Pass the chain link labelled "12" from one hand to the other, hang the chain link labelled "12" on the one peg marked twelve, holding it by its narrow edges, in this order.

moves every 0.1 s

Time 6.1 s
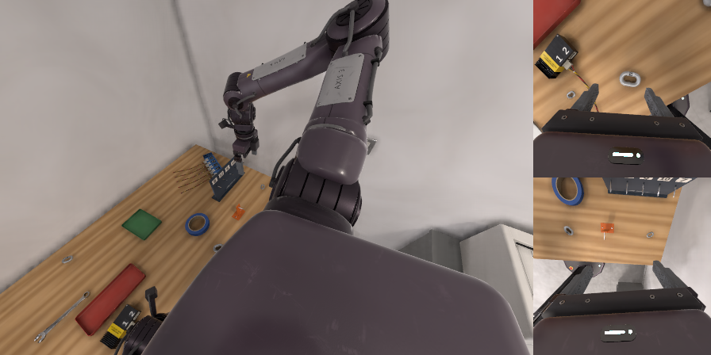C549 R481629377500600500536500593110e540523349 L422690257481596519593511534084e453623161

L506510502496506488500
L506507502496505491500
L504504501497503494500
L502501500
L502500499500501499500
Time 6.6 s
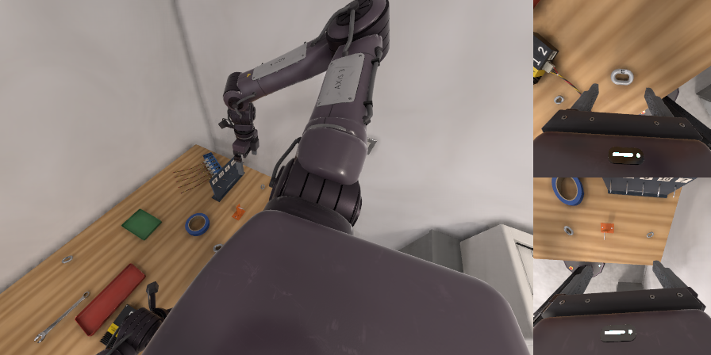C550 R481629377500600500536500593110e540523349 L424693258495599515596501528084e460627173

hold
hold
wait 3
L500499498
hold
hold
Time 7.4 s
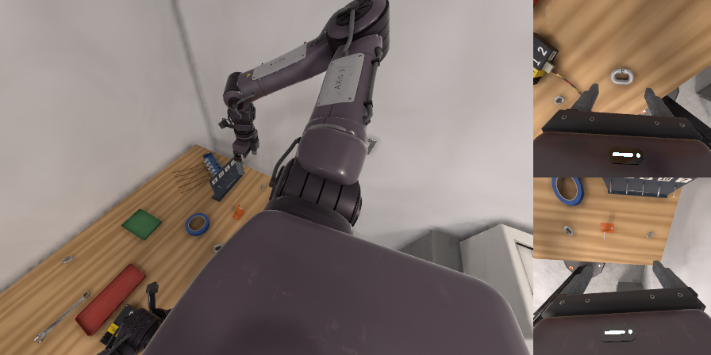C549 R481629377500600500536500593110e540523349 L424693258495599516596500528084e460627173

hold
L500510501500500499500
L499521503
L498526503500499500500
L498527503
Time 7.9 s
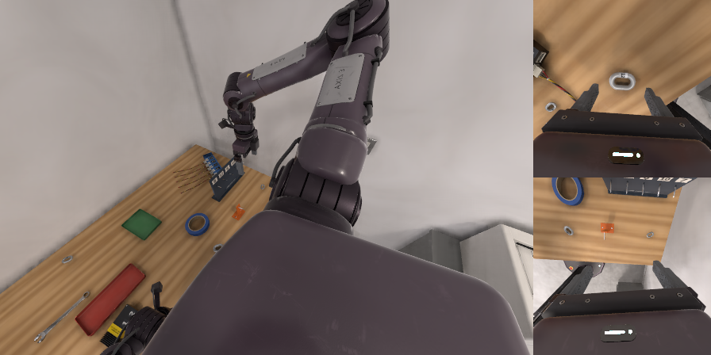C549 R481629377500600500536500593110e540523349 L424700260496599515596500528084e456627173

L499524503500500500500
L500519502
L501514502
L500510501
L500505500
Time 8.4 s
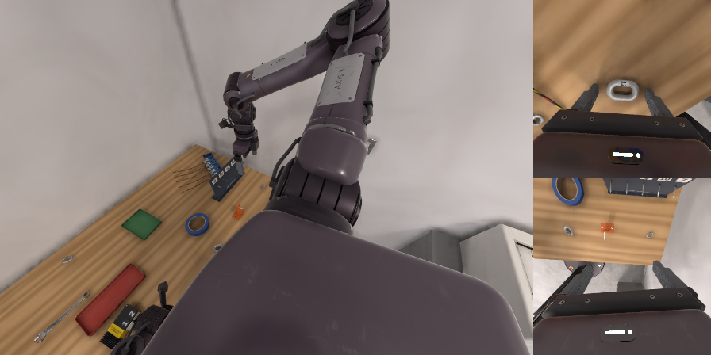C550 R481629377500600500536500593110e540523349 L423711261496599515596500528084e453626176

hold
hold
L501499498500500500461
hold
hold
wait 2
